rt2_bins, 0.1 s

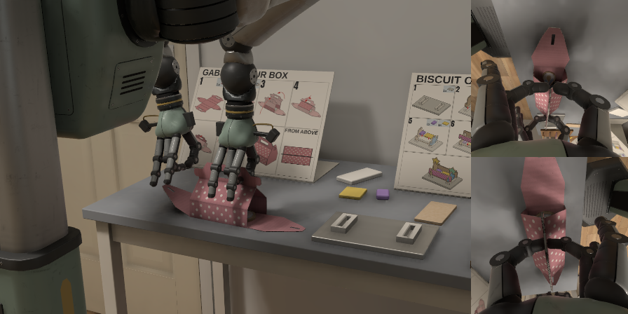R 449 -110 843, -4 1 -100, -99 11 4, 0, tips 0 -13 128, 23 78 145, 0 2 129, -23 78 145. L 467 38 853, -1 -20 -98, 99 -11 1, 5, tips 0 14 127, 23 -89 140, 0 -8 127, -23 -94 136. Base. Camera -686 -665 1261, 86 43 -27, 44 -90 -4

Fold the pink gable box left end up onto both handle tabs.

0 128 128 128 128 128 128 255 128 128 128 128 128 128 128 128 128 128 128 128 128 128 128 128 128 128 229 128 129 128 128 125 126 128 127 128 128 126 126 128 128 128
